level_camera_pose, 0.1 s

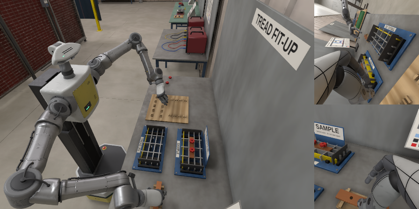R -27 874 330, 7 89 45, 99 0 -15, 24, tips 14 23 134, 17 79 135, 7 47 80, -11 43 72. L 45 807 941, 50 84 -19, 19 11 98, 6, tips 16 -35 135, 17 -66 135, 6 -47 80, -11 -44 71. Base. Camera 959, -2 66 75, 100 3 0
R493718333507589545599500485024t500500500i500500500m500500500r500500500 L511702485550584481519511598006t500500500i500500500m500500500r500500500 B500500500

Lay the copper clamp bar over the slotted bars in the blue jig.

R493725333507589544599499485024 L511702485550584481519511598005i500501500
